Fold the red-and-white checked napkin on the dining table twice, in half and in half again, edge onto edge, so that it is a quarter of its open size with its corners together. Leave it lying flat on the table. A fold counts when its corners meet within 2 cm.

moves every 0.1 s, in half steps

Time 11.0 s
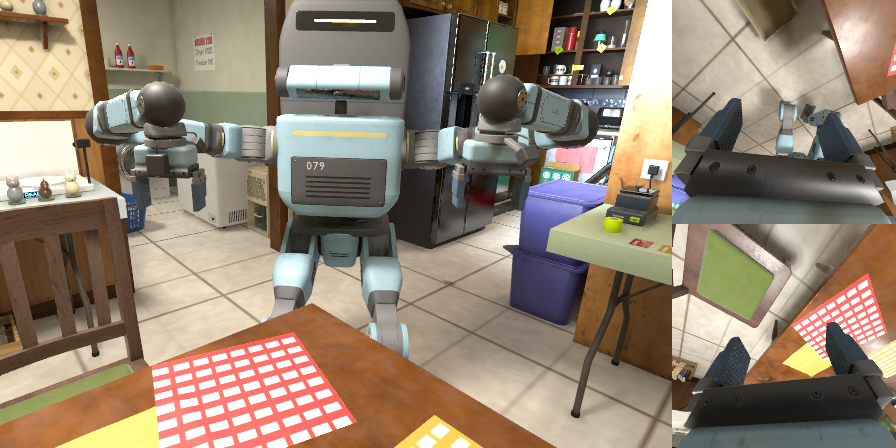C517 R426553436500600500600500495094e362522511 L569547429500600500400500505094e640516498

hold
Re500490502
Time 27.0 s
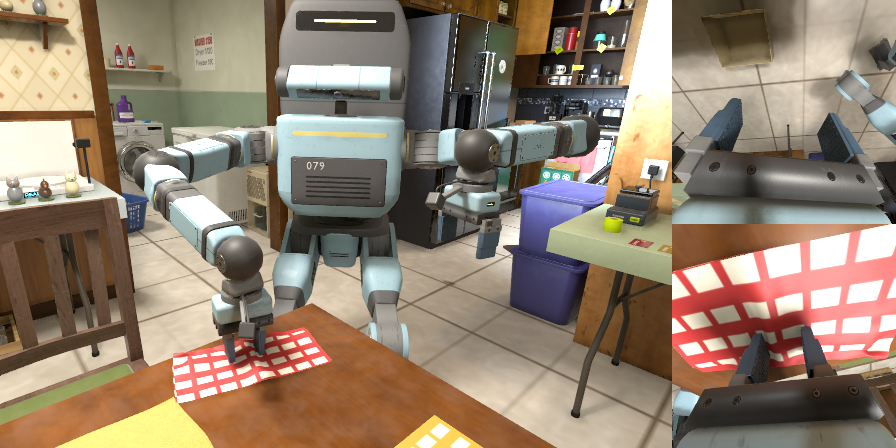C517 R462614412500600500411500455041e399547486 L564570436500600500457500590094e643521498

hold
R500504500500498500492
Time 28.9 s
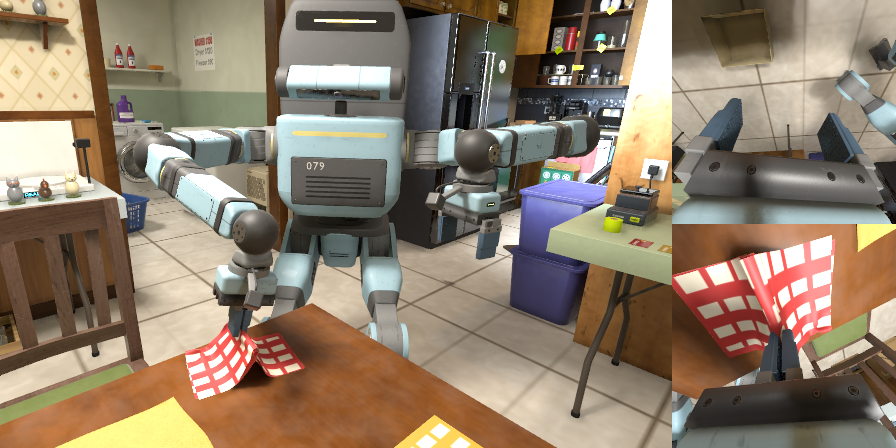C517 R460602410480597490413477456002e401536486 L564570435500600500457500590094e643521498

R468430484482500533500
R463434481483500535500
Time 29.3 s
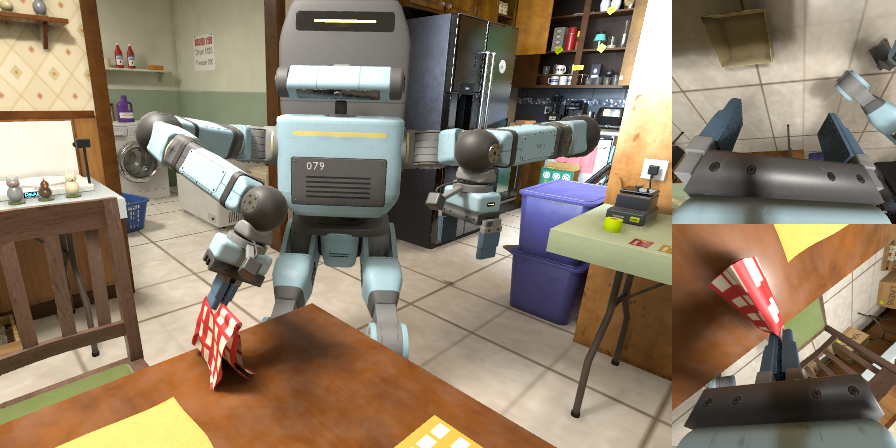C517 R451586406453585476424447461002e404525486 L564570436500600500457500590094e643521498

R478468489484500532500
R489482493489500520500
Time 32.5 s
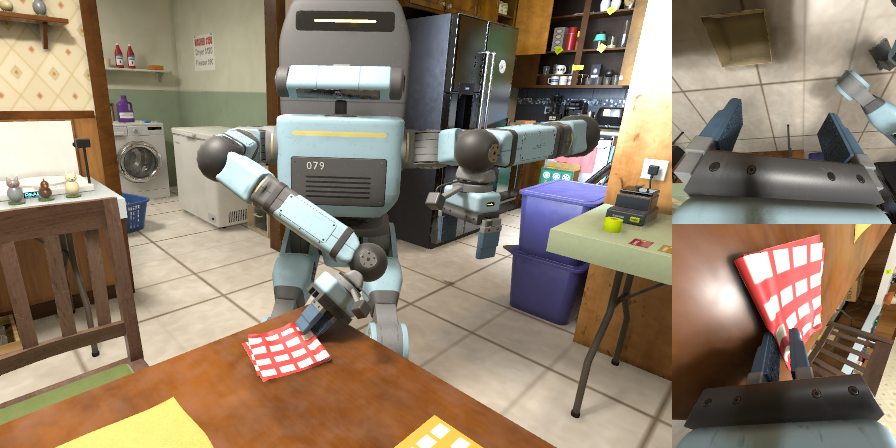C517 R488611425434567466441425470016e438537480 L564570436500600500457500590094e643521498

R524478511501500496524
R527462504508500485500
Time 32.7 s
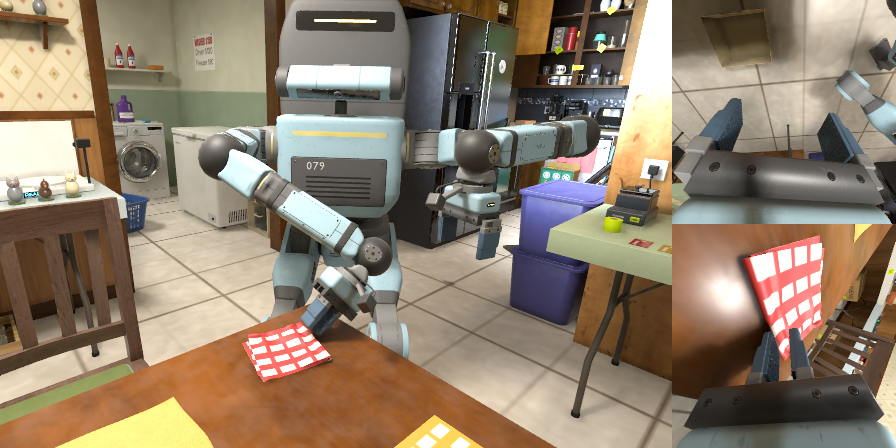C517 R492608426435569467439427468016e439536480 L564570435500600500457500590094e643521498

R523454493516500470540
R507462475520500457540
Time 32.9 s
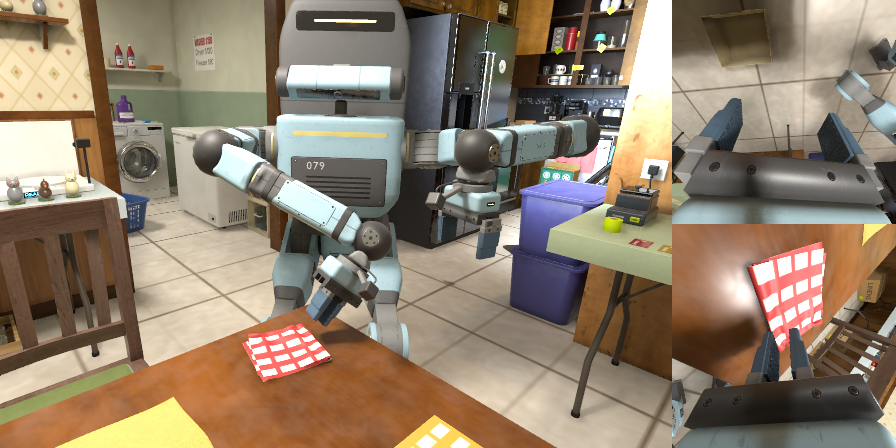C517 R494603425446579472430439464016e436534480 L564570436500600500457500590094e643521498

R493476461525500450540
R479494448527500446540
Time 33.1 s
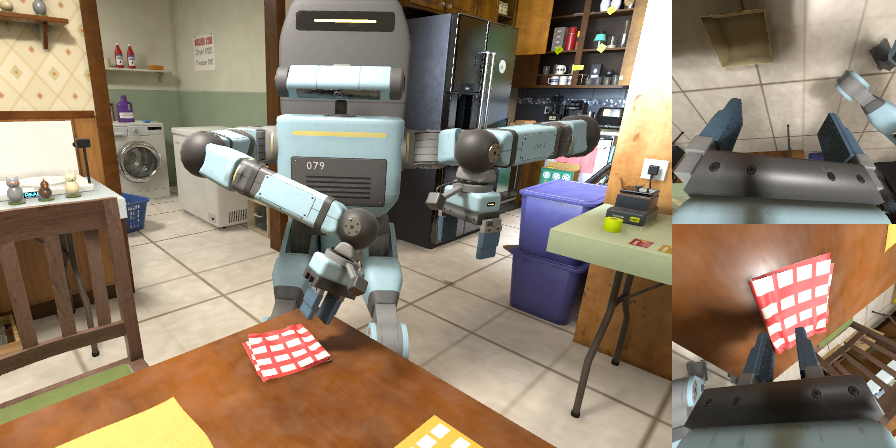C517 R493601420463591481419458458040e429535480 L564570436500600500456500590094e643521498

R470510446527500446540
R471526453525500450530
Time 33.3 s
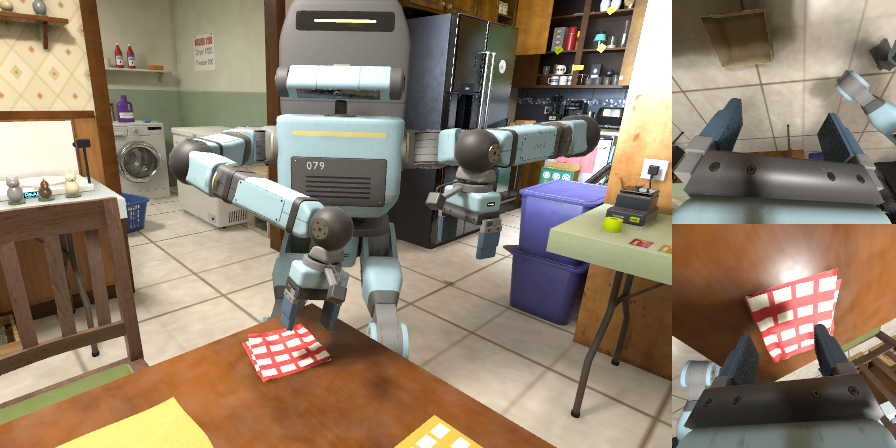C517 R490601415478597488414475456069e422539481 L564570436500600500456500590094e643521498

R479538466521500459500
R487544480513500474500
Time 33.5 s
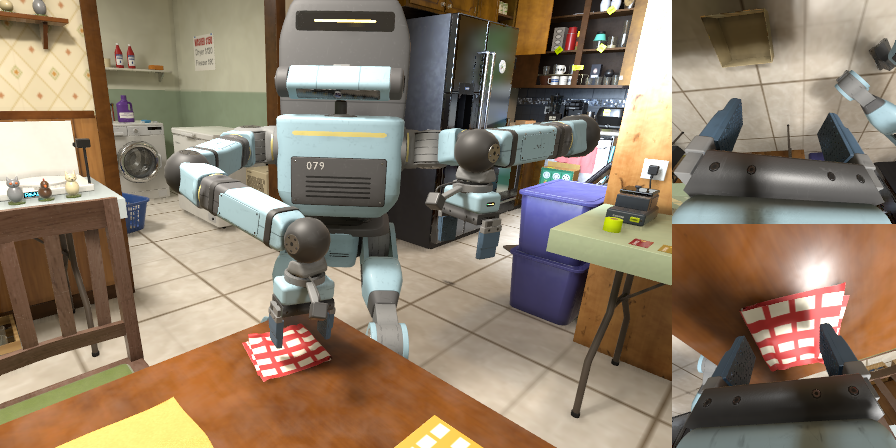C517 R487607411496600498411496455080e419545481 L564570435500600500457500590094e643521498

R495544491506500487500
R498536498
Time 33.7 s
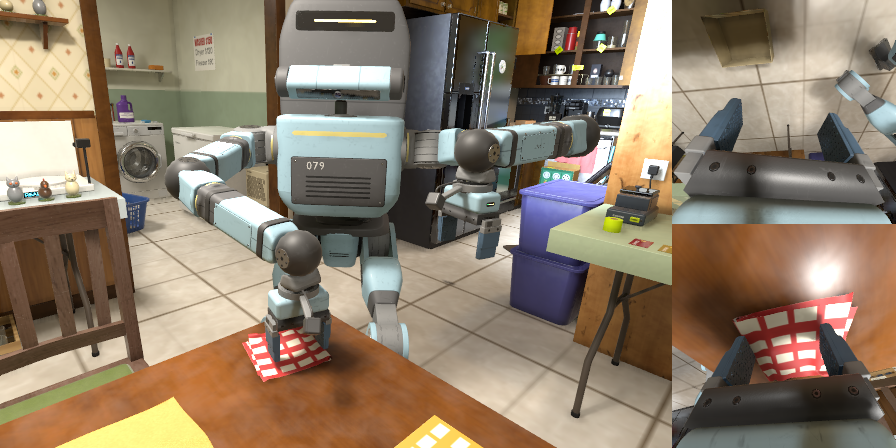C517 R487612410500600500411500454080e419549482 L564570435500600500457500590094e643521498

R500524500500500498500
hold
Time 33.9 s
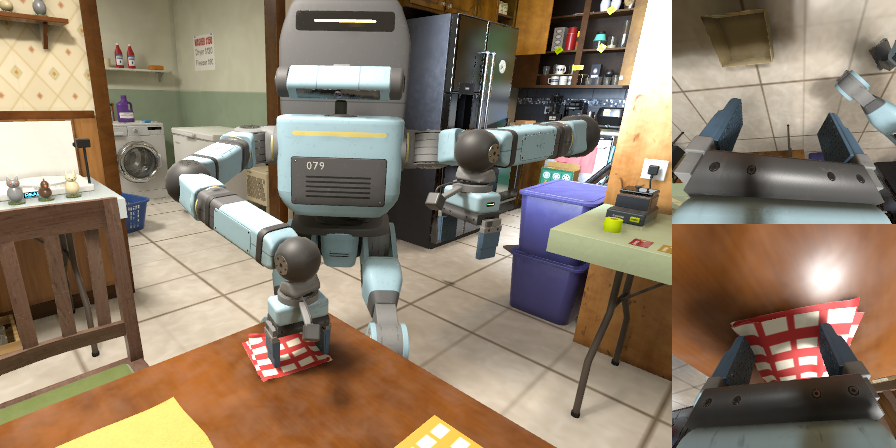C517 R487614410500600500411500454080e419551482 L564570435500600500457500590094e643521498

R498496502
R493472509
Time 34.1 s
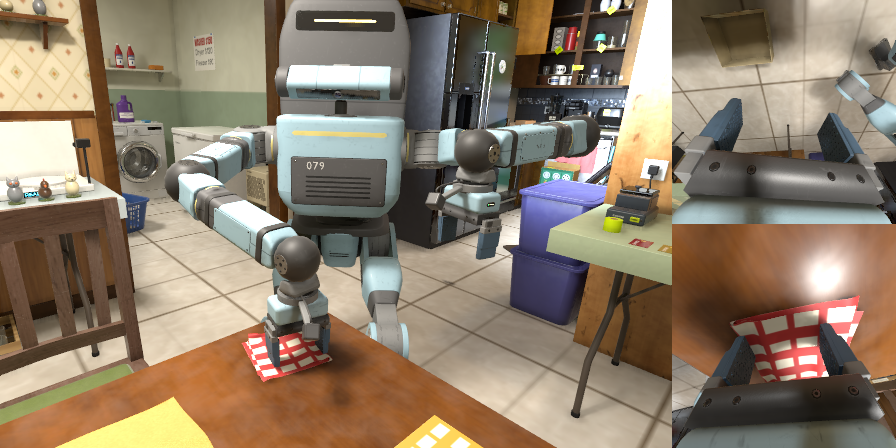C517 R486612410500600500411500454080e418551482 L564570435500600500457500590094e643521498

R485452520
R471452540
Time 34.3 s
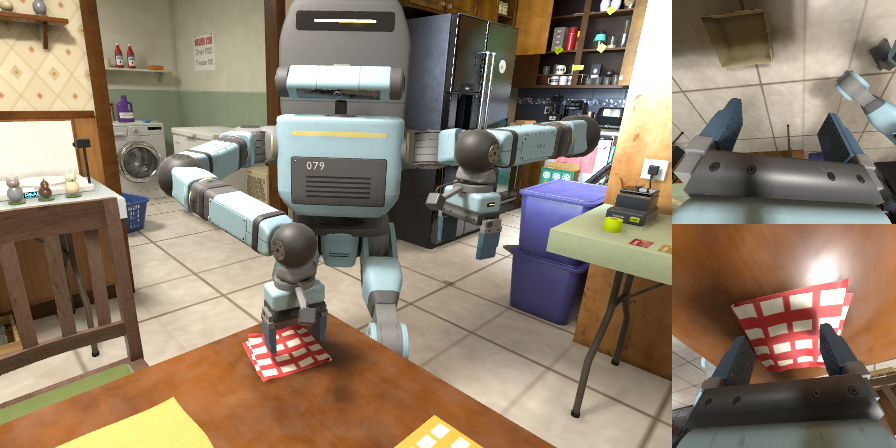C517 R484606413500600499411500454080e415548482 L564570436500600500457500590094e643521498

R459468556
R457494556
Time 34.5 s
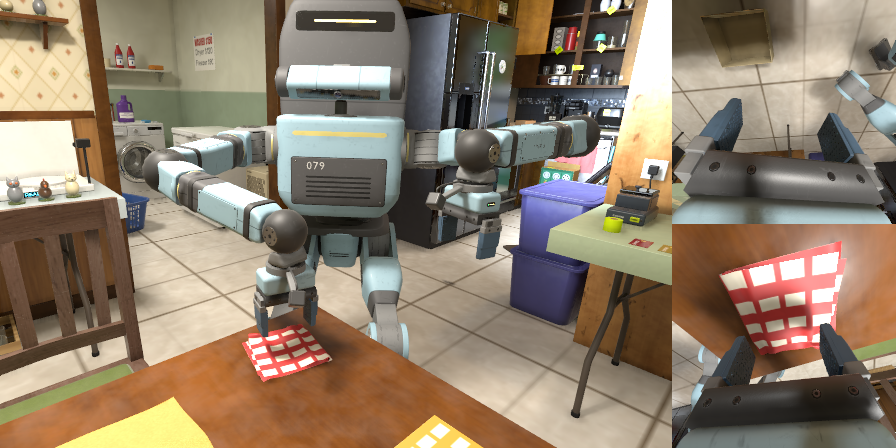C517 R479604420500600499411500454080e406545484 L564570436500600500456500590094e643521498

R464514549
R478532531
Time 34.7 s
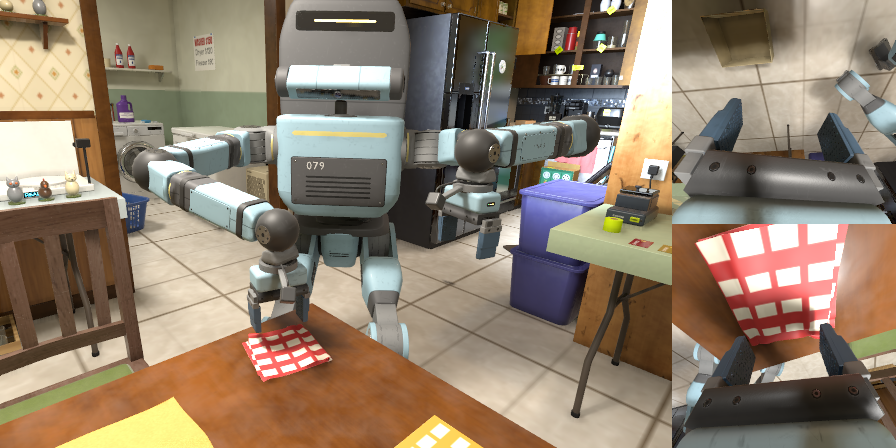C517 R477605424500600499411500454080e399545486 L564570436500600500457500590094e643521498

R492540513 L500500500
R499538504
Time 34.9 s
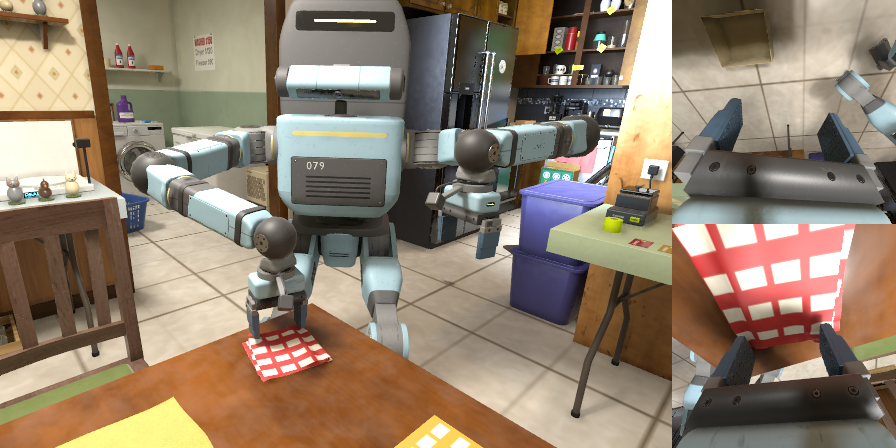C517 R475611426500600500411500454080e398547487 L564570436500600500457500590094e643521498

R500530502
R500516500
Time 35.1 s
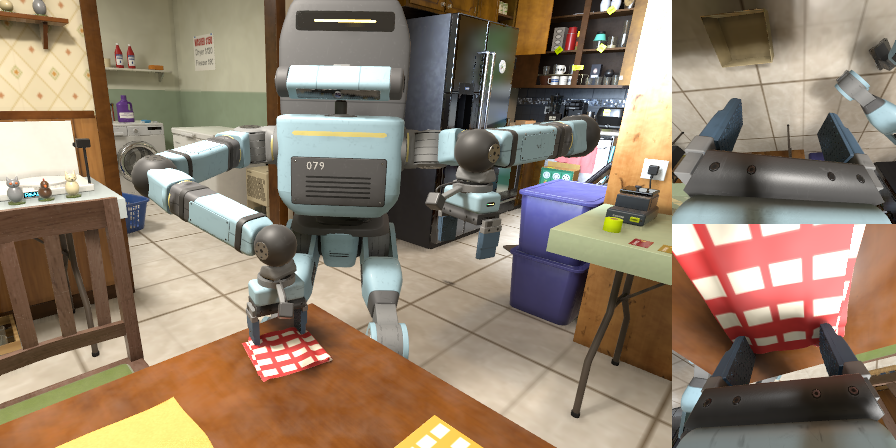C517 R475614426500600500411500454080e398549487 L564570436500600500457500590094e643521498

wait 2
R500500500
R500498500500500500503
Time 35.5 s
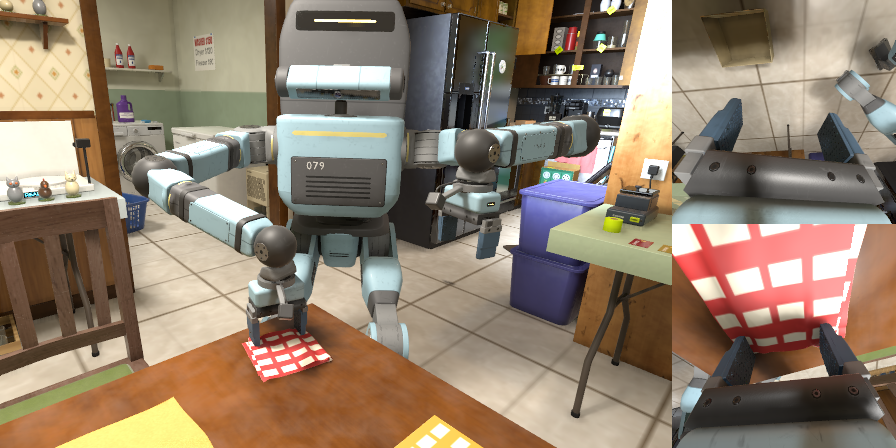C517 R475614426500600500411500454080e398550487 L564570436500600500457500590094e643521498

R500482500
R498462502500500500508
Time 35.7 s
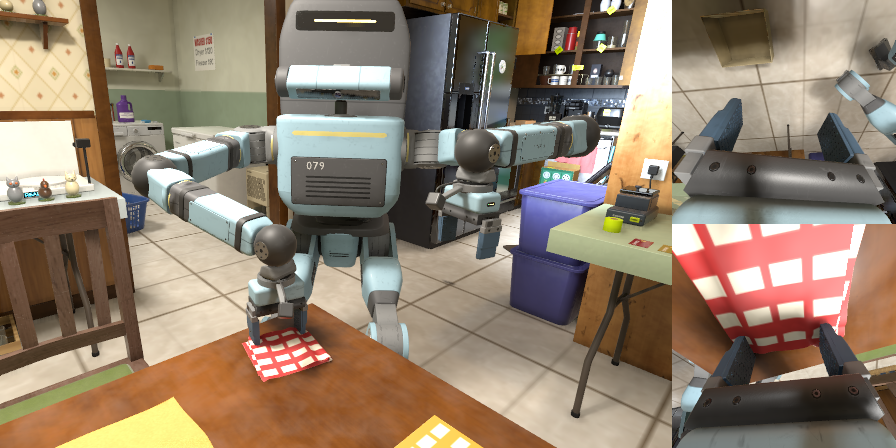C517 R475612426500600500411500454084e398549487 L564570435500600500457500590094e643521498

R491436509
R484418516500500500506e473450508
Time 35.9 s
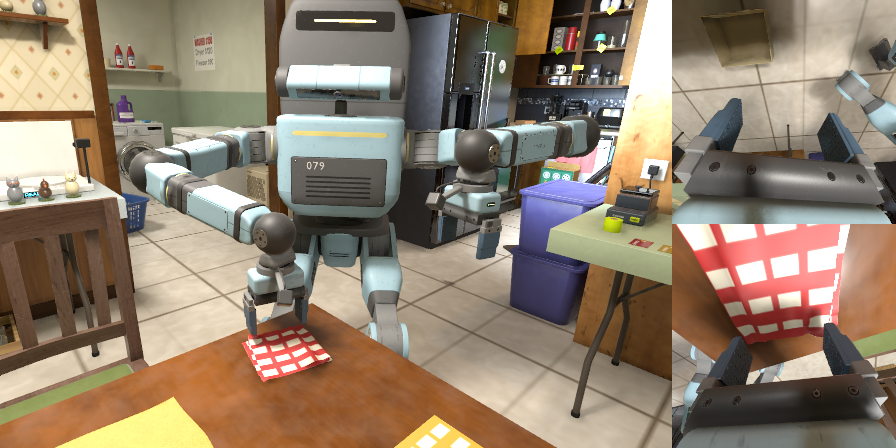C517 R475606427500600500411500454088e396545487 L564570435500600500457500590094e643521498

R477412523
R474418532
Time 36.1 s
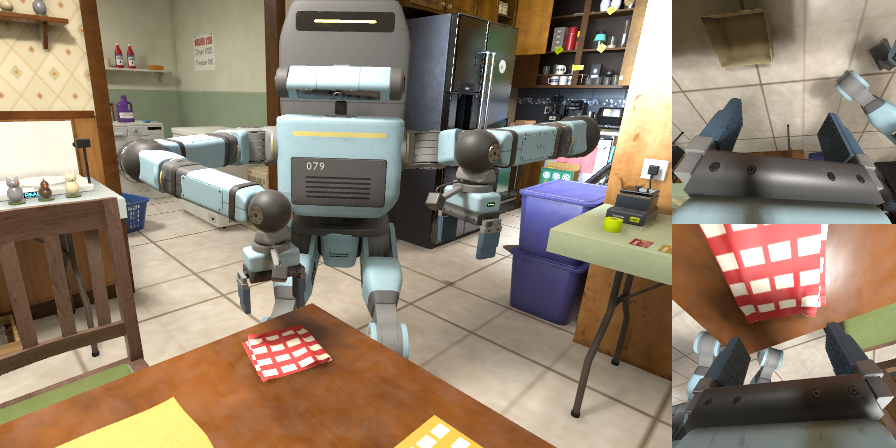C517 R472596429500600499411500454094e392539489 L564570436500600500457500590094e643522498

R472432530
R474446528
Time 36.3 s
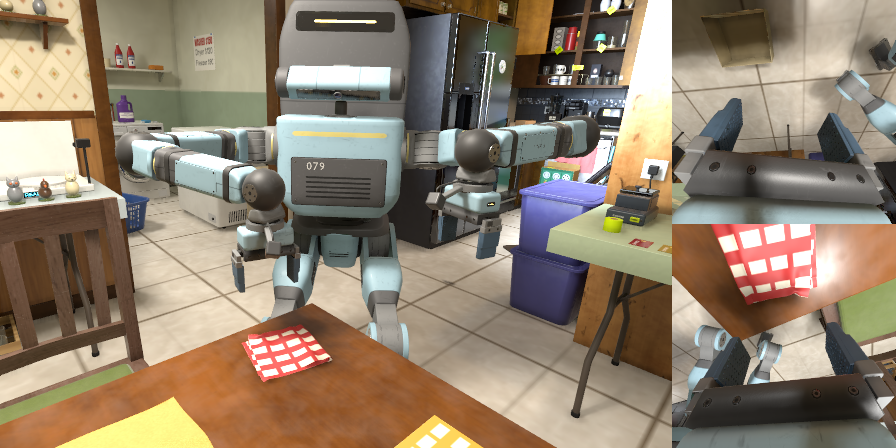C517 R469588433500600499411500454094e388535491 L564570436500600500457500590094e643522498

R481460521
R488474514
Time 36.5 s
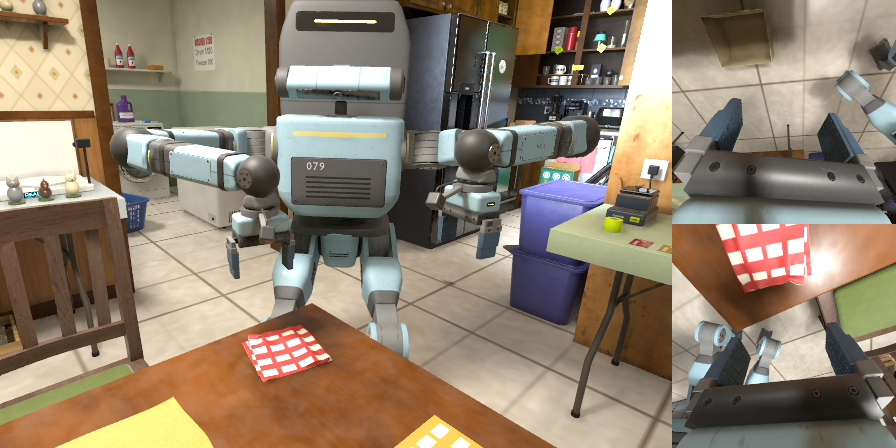C517 R467583435500600499411500454094e385533493 L564570436500600500457500590094e643522498

R493488507
hold
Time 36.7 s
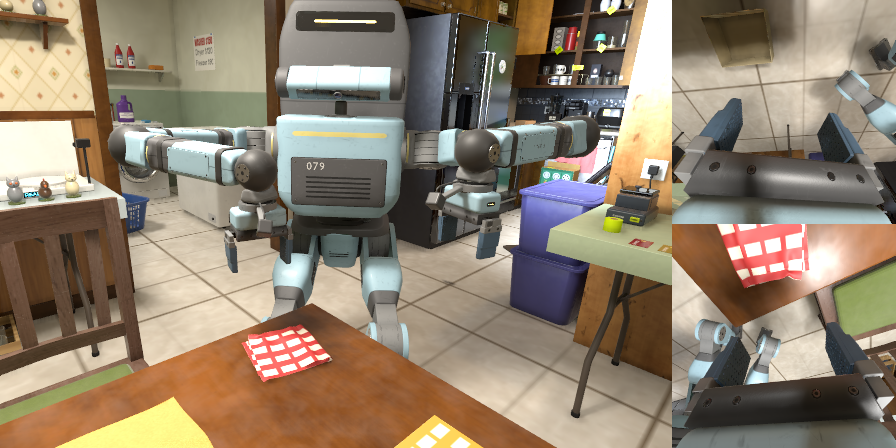C517 R466581436500600499411500455094e383532494 L564570436500600500457500590094e643522498

hold
hold
hold
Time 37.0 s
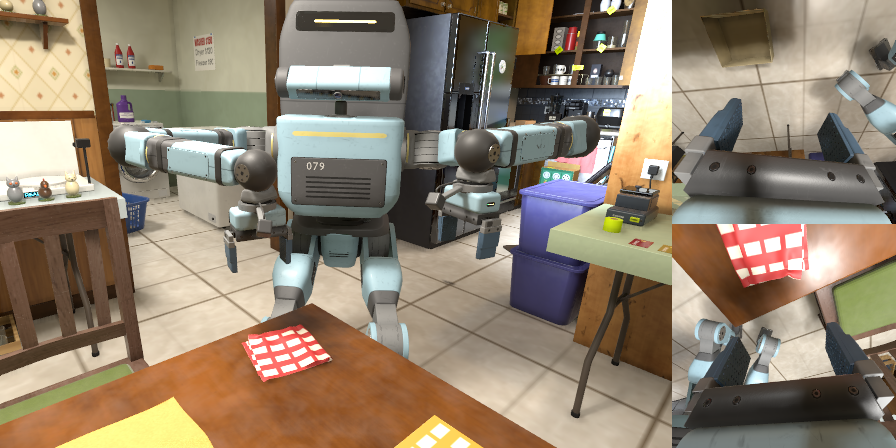C517 R466581436500600500411500454094e383532494 L564570436500600500457500590094e643522498

R505514493500498500492
R510530485500494500475
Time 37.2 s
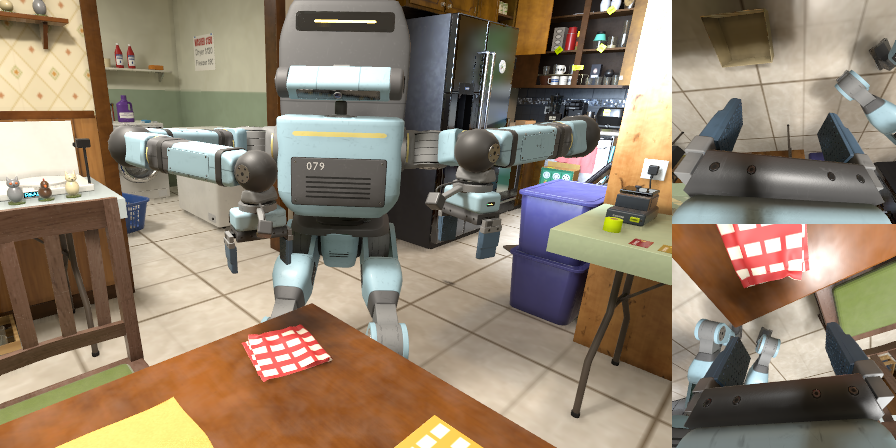C517 R466582436500600500411500454094e384533493 L564570436500600500457500590094e643522498

R515550474500490500500
R518564467500488500466
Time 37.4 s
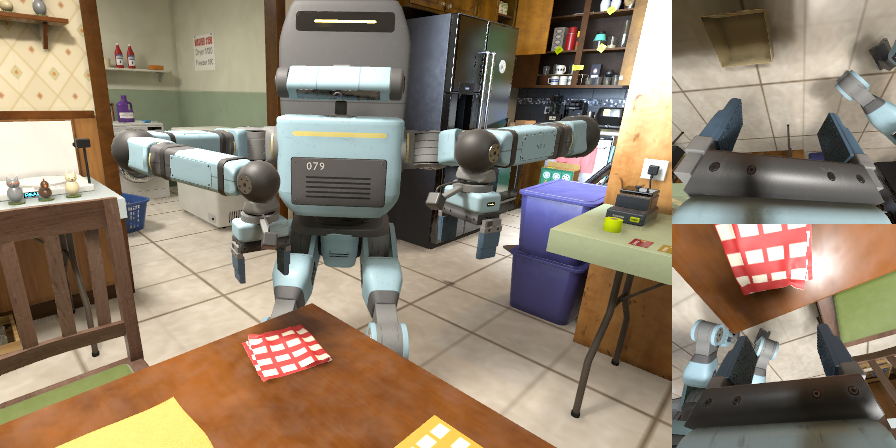C517 R468588433500600500413500451069e387536492 L564570436500600500457500590094e643522498

R518572467500486500500
R514572472500486500500
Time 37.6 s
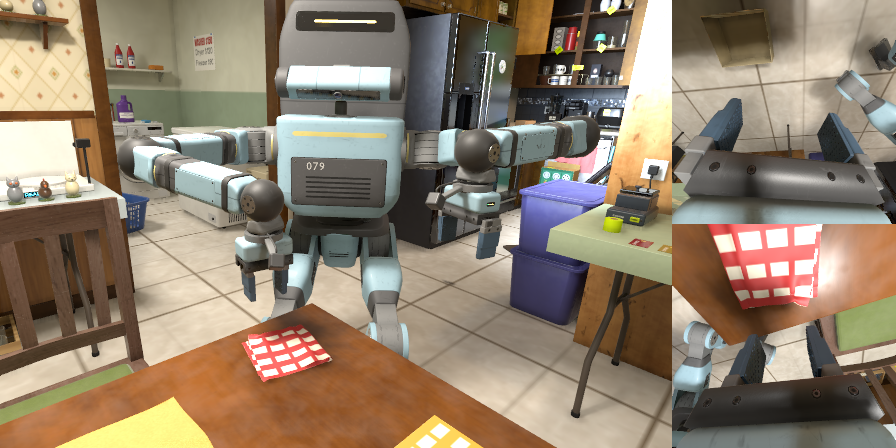C517 R470596429500600500416500446052e390540490 L564570436500600500457500590094e643522498

R510566483500488500500
R505558489498490500500
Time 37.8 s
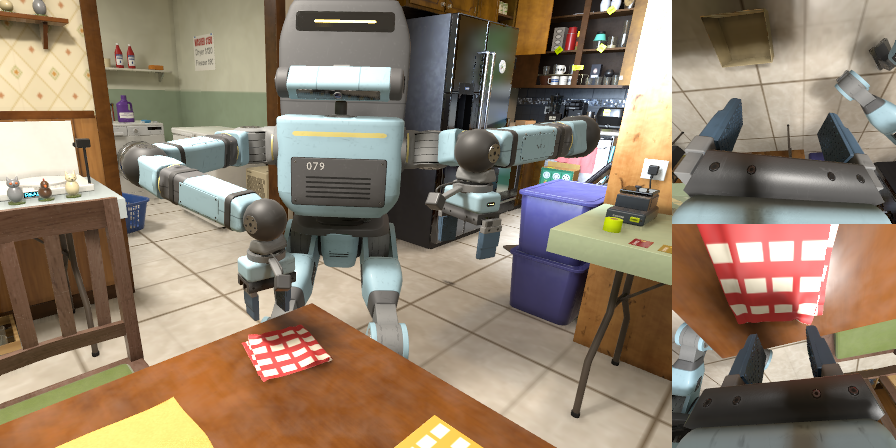C517 R471603427500600501419500442052e393544488 L564570436500600500457500590094e643522498

R501542494498494500500
R502530498500496500500
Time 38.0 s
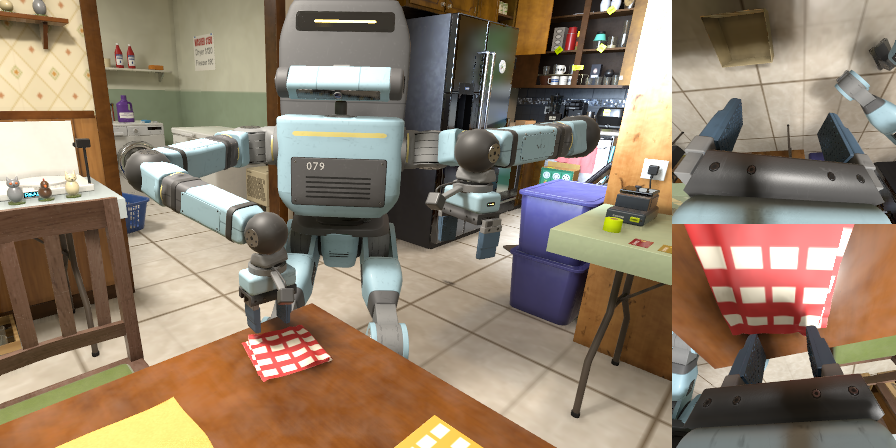C517 R471608426500600500420500440052e394547488 L564570436500600500457500590094e643522498

R502522500
R500522500
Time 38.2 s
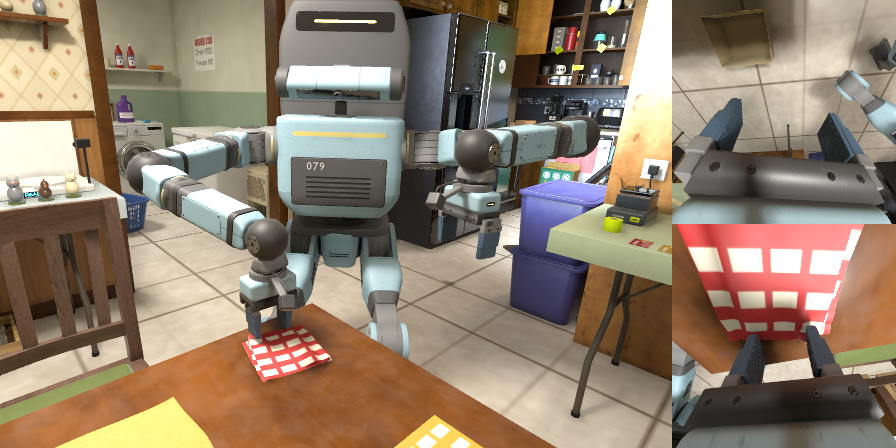C517 R472611426500600500421500439052e395548488 L564570436500600500457500590094e643522498

R500518500
R500512500
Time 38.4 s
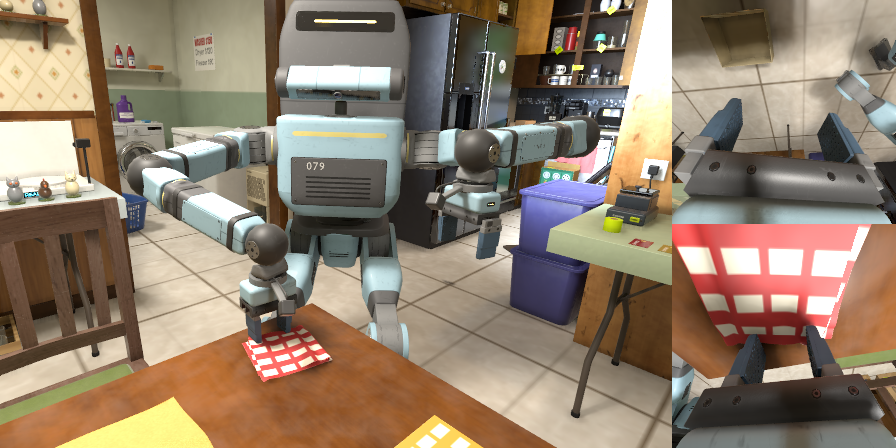C517 R471613426500600500421500439052e395549488 L564570436500600500457500590094e643522498

R500506500
R500502500500500500504
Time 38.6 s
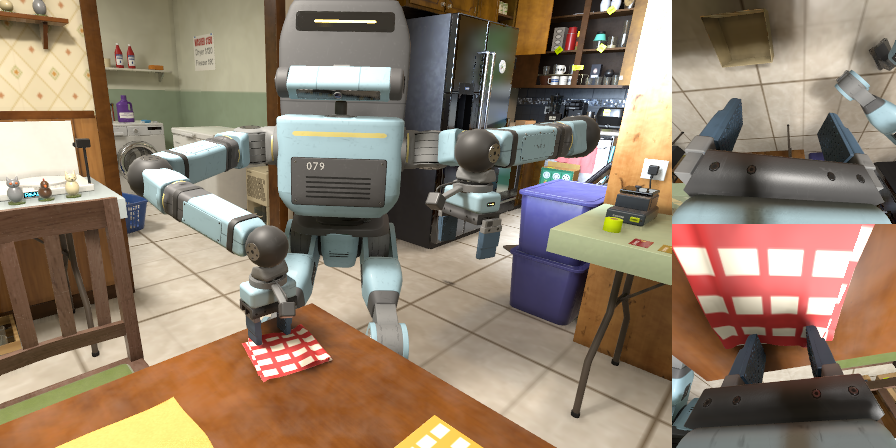C517 R471614426500600500421500439052e395549488 L564570436500600500457500590094e643522498

R498502500
R498502498500500500504
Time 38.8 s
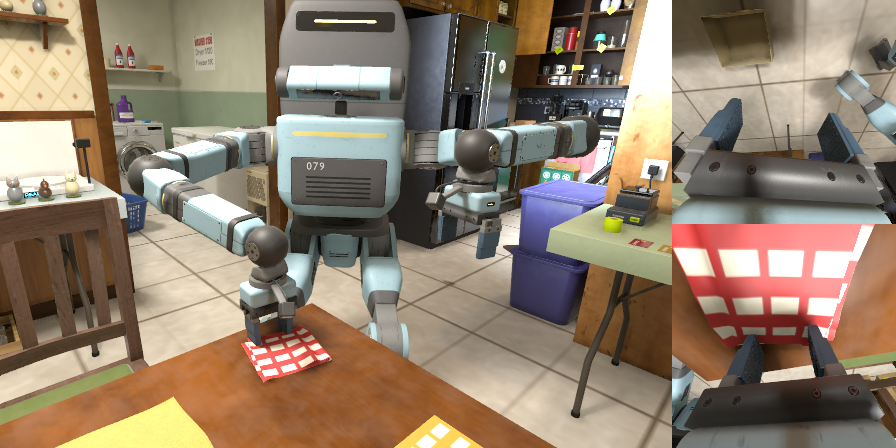C517 R471614426500600500421500439056e395550488 L564570436500600500457500590094e643522498

R495502497
R495502497500500500503
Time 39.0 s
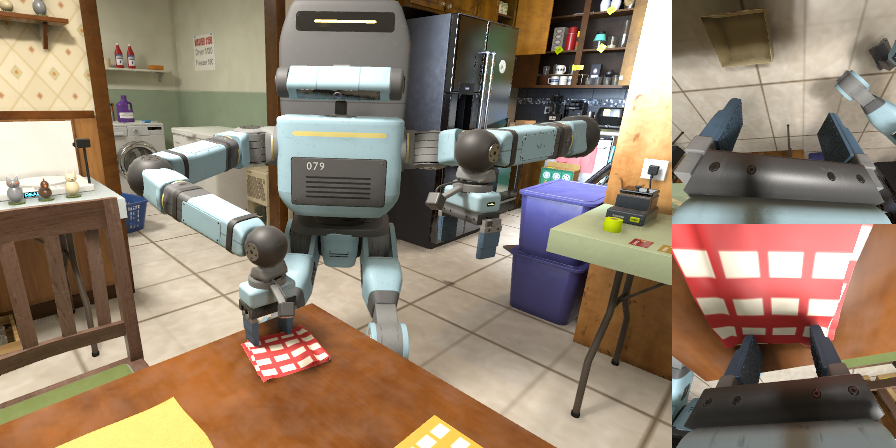C517 R471614426500600500421500439060e395550488 L564570436500600500457500590094e643522498

hold
R498502498500500500504
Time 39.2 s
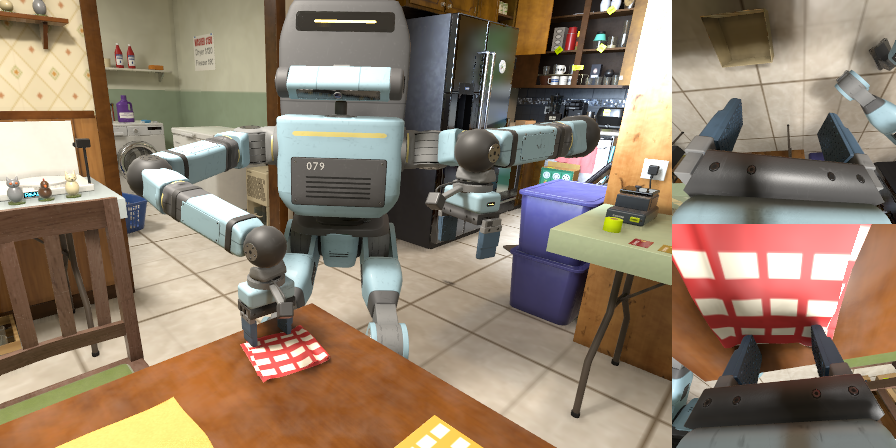C517 R471614426500600500421500439063e395550488 L564570436500600500457500590094e643522498

R495502497
R495502497
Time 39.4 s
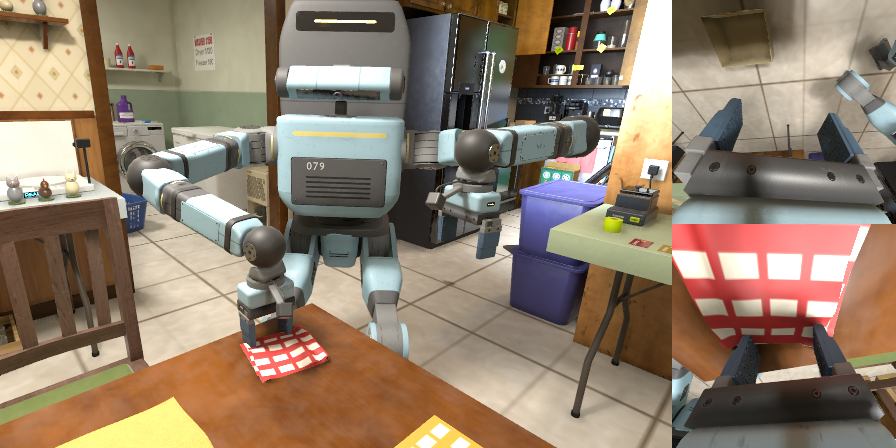C517 R470614425500600500421500439066e394550488 L564570436500600500457500590094e643522498

hold
R500500500
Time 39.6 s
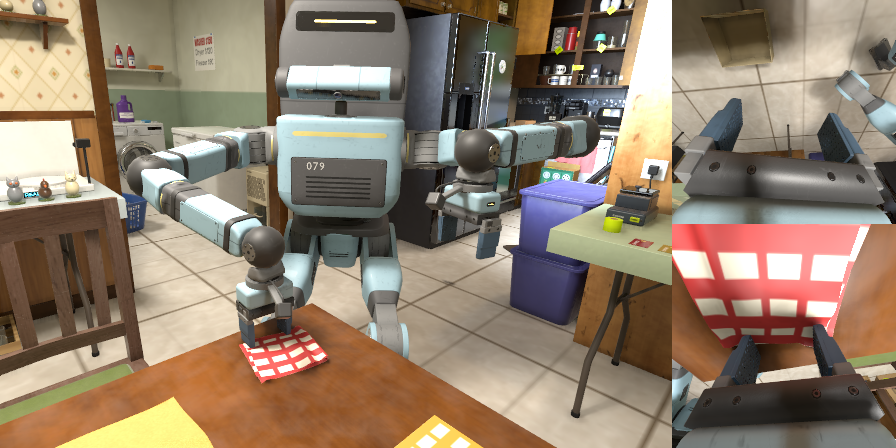C517 R470614425500600500421500439066e394550488 L564570436500600500457500590094e643522498

R500494500
R500486500
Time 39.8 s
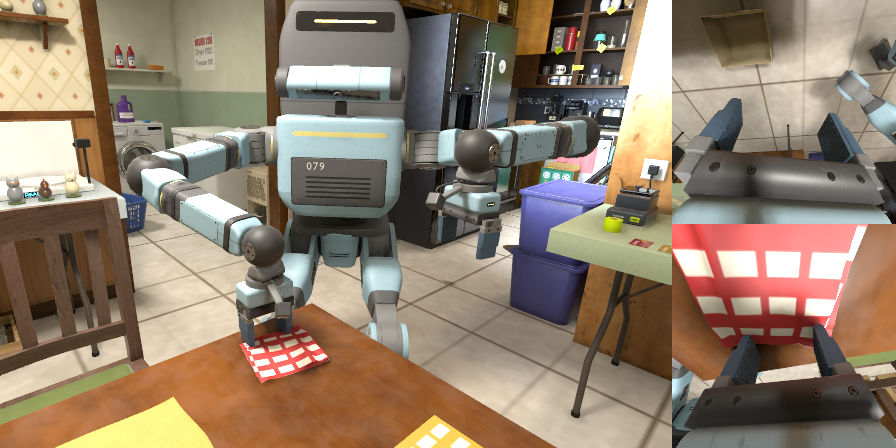C517 R470613425500600500421500439067e394549488 L564570436500600500457500590094e643522498

R500474500
R500466500
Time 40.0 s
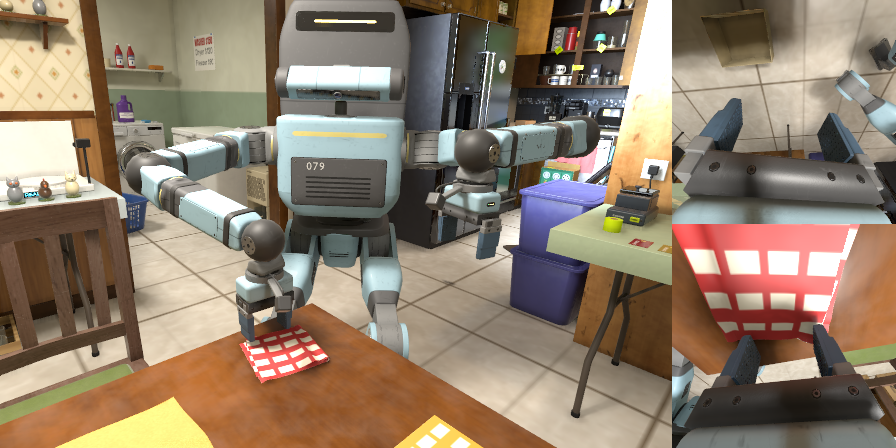C517 R470610425500600500421500439067e394548488 L564570436500600500457500590094e643522498

R500468500
R498476500
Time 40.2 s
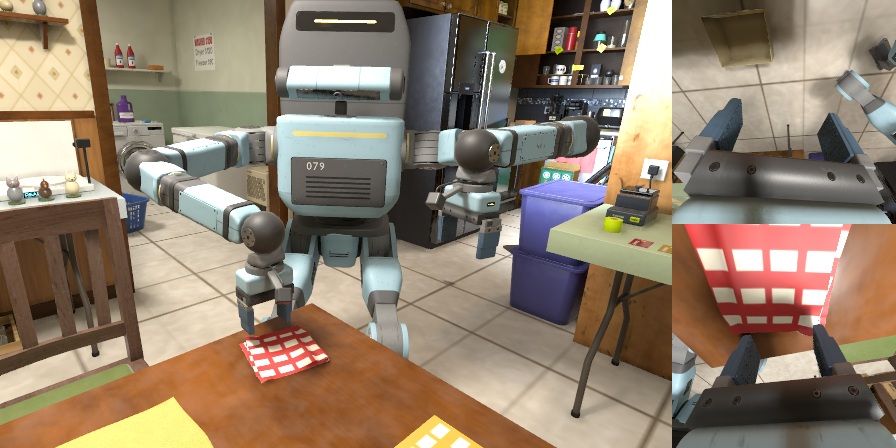C517 R470606425500600500421500439067e394546488 L564570436500600500457500590094e643522498

R500486498
R500494498
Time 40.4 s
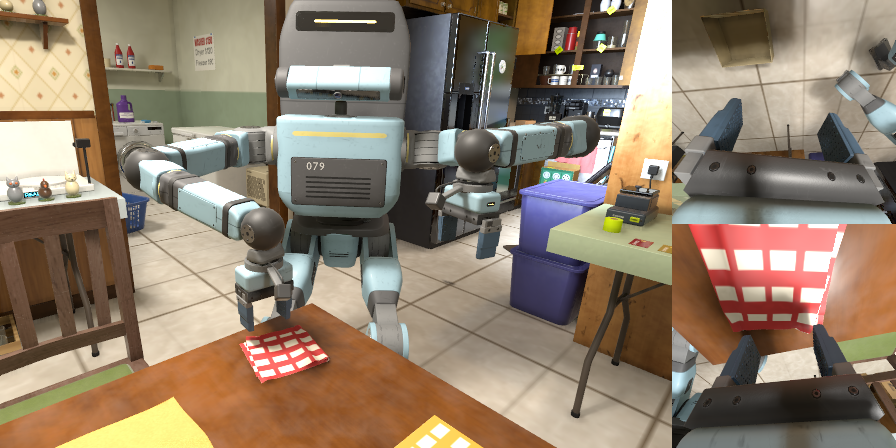C517 R470605425500600500421500439067e393545488 L564570436500600500457500590094e643522498

hold
hold
R499504508500510500500
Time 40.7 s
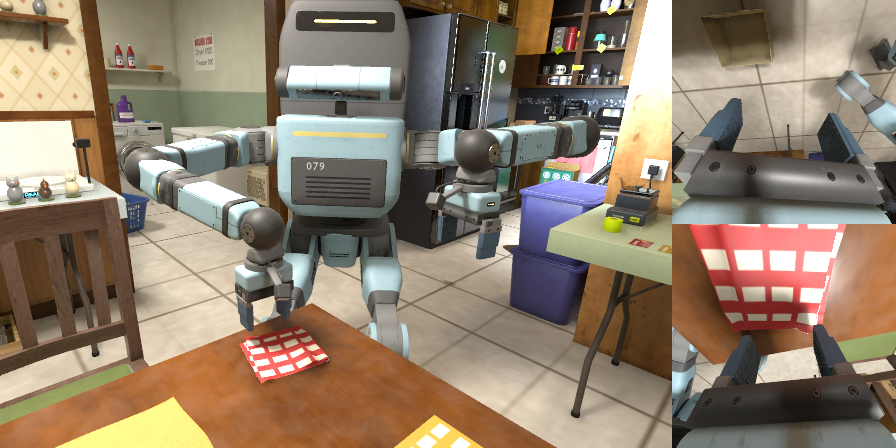C517 R470605425500600500421500439067e393545488 L564570436500600500457500590094e643522498

R498510514500520500500
R498516516500526498500e489502506
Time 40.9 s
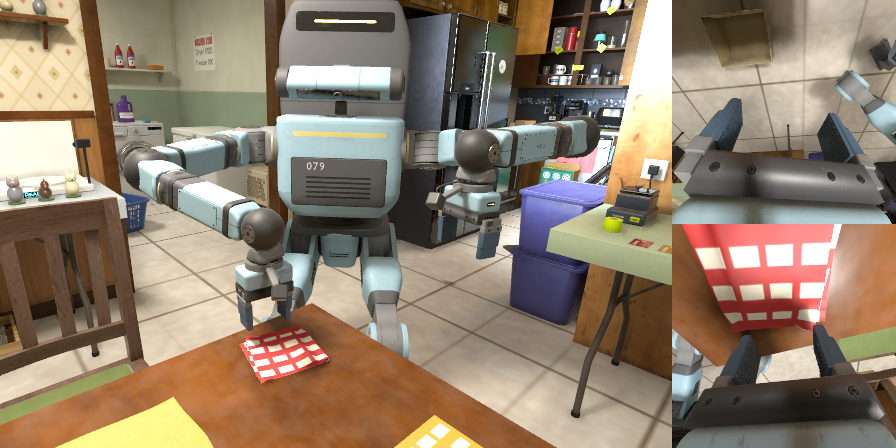C517 R470606427500600500416500445067e392546489 L564570436500600500457500590094e643522498

R500522514502530498500e491504505
R499520510502526500500
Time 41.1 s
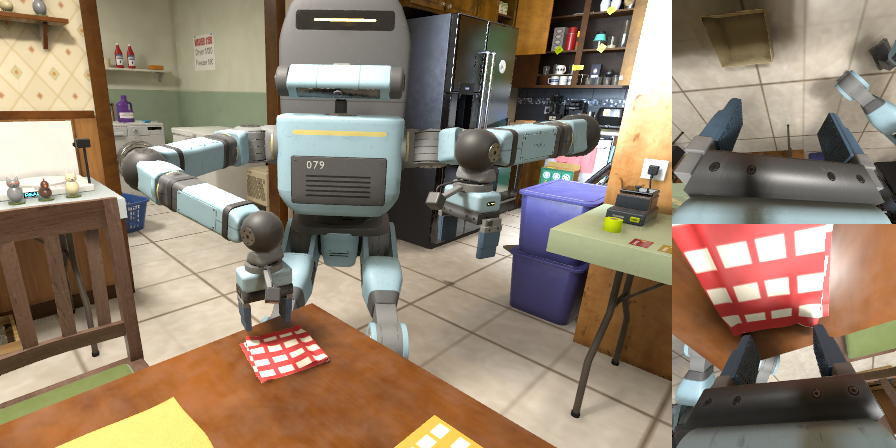C517 R470608428501600500410501455067e391546489 L564570436500600500457500590094e643521498

R501518504500518500500
R500516500
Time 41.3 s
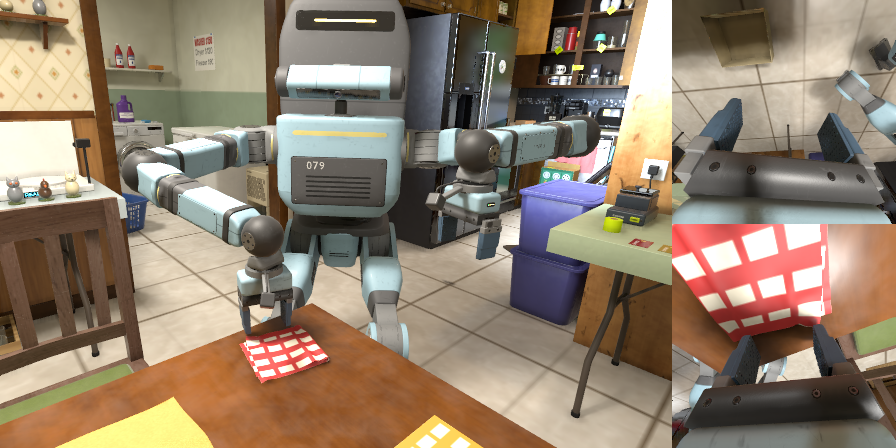C517 R470610429501600500407501462067e391547489 L564570435500600500457500590094e643521498

R500520502500502500500
R500518500
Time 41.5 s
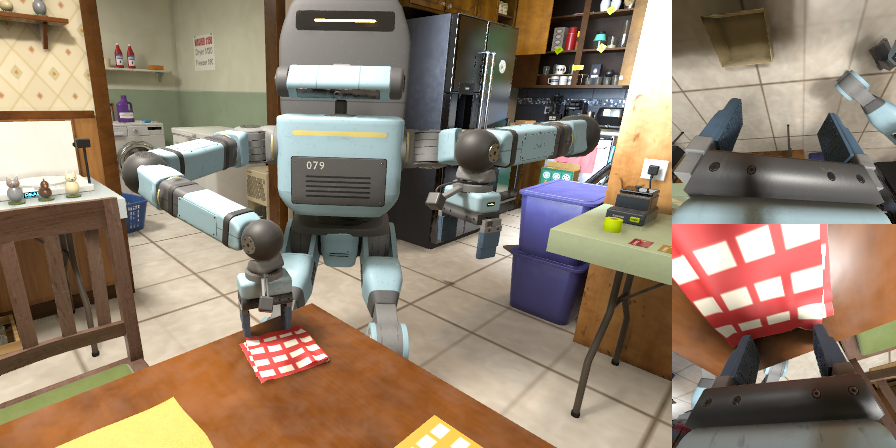C517 R470613429501600500407501463067e391548489 L564570436500600500457500590094e643521498

R500514500
hold
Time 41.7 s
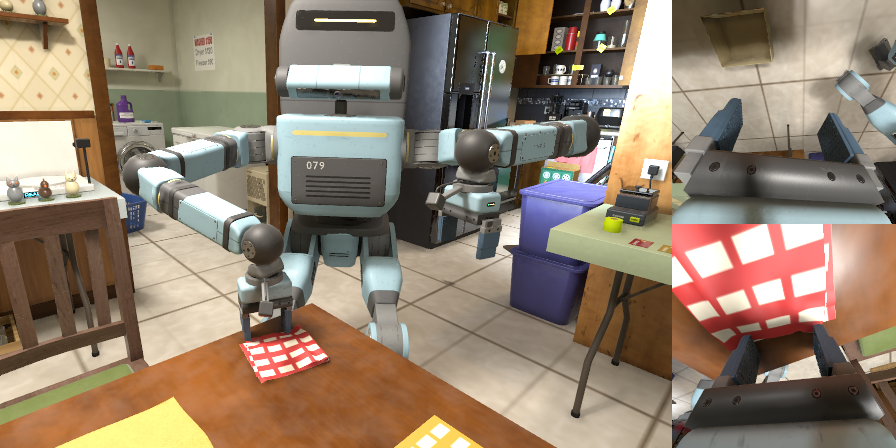C517 R470614429501600500407501463067e392549489 L564570436500600500457500590094e643521498

R500504500500500500503
hold
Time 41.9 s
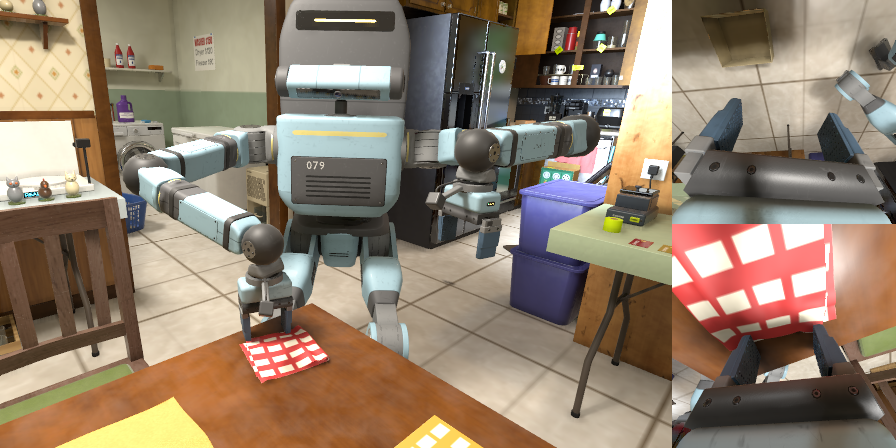C517 R470614429501600500407501463066e392549489 L564570436500600500457500590094e643521498

R498504498502500500507
R496504499
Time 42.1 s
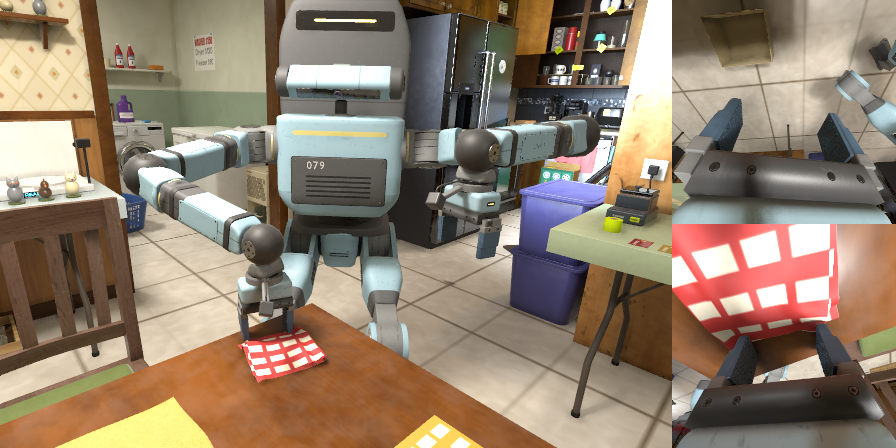C517 R469614429501600500407501463073e392549489 L564570436500600500457500590094e643521498

R496504499500500500503
R494504499
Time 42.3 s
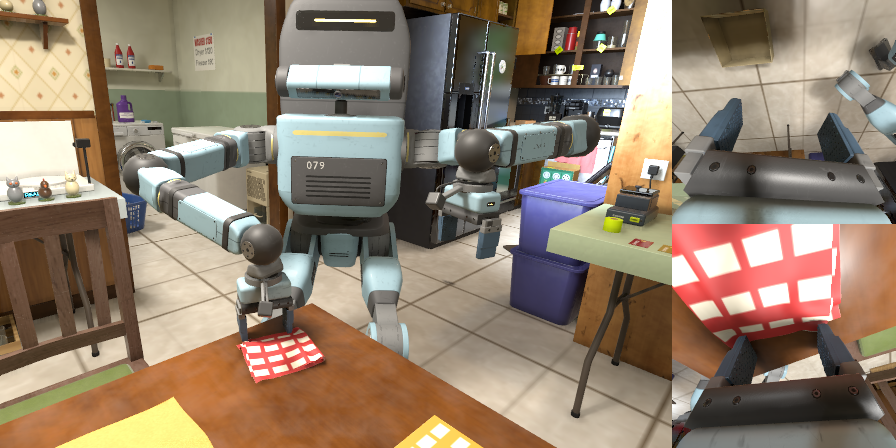C517 R469614429501600500407501463076e391549490 L564570436500600500457500590094e643521498

R494504499502500500504
R496504499
